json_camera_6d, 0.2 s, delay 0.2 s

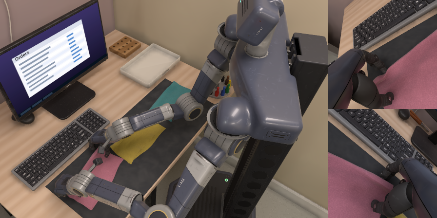R -268 185 1304, -5 71 71, -87 -37 31, 44, tips 15 20 124, 24 70 125, 6 87 125, -10 40 66, -21 39 60. L -349 318 1182, -1 64 77, 88 38 -30, 49, tips 15 -18 124, 24 -71 125, 7 -92 125, -10 -40 66, -21 -39 59. Base. Camera 1843, 4 -67 -74
{"right": {"position": [-0.268, 0.185, 1.304], "rotation": [-0.484, 0.603, -0.634, -0.874, -0.370, 0.315], "gripper": 0.044, "thumb": [0.015, 0.020, 0.124], "index": [0.024, 0.070, 0.125], "middle": [0.006, 0.087, 0.125], "ring": [-0.010, 0.040, 0.066], "little": [-0.021, 0.039, 0.060]}, "left": {"position": [-0.349, 0.318, 1.182], "rotation": [0.482, -0.674, 0.561, 0.876, 0.377, -0.300], "gripper": 0.049, "thumb": [0.015, -0.018, 0.124], "index": [0.024, -0.071, 0.125], "middle": [0.007, -0.092, 0.125], "ring": [-0.010, -0.040, 0.066], "little": [-0.021, -0.039, 0.059]}, "base": [0.000, 0.000, 0.000]}

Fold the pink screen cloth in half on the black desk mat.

{"right": {"position": [-0.261, 0.190, 1.304], "rotation": [-0.485, 0.604, -0.633, -0.874, -0.363, 0.323], "gripper": 0.035, "thumb": [0.015, 0.025, 0.124], "index": [0.024, 0.062, 0.125], "middle": [0.006, 0.087, 0.125], "ring": [-0.010, 0.040, 0.065], "little": [-0.021, 0.040, 0.060]}, "left": {"position": [-0.342, 0.324, 1.183], "rotation": [0.480, -0.676, 0.559, 0.877, 0.367, -0.309], "gripper": 0.041, "thumb": [0.015, -0.022, 0.124], "index": [0.024, -0.063, 0.126], "middle": [0.006, -0.092, 0.125], "ring": [-0.010, -0.040, 0.066], "little": [-0.021, -0.039, 0.059]}, "base": [0.000, 0.000, 0.000]}
